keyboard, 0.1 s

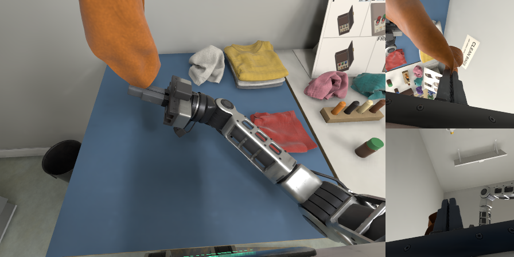R -122 276 295, -92 -40 0, 0 -1 -100, 2. L -91 -22 327, 33 66 68, -5 -70 71, 3. Base. Head -5 55. Camera 546, 0 82 57, 100 0 0

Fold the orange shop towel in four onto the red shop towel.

R> d5 r6 w1 l3 x2 L> a11 f7 s1 k1 e1 l1 x1
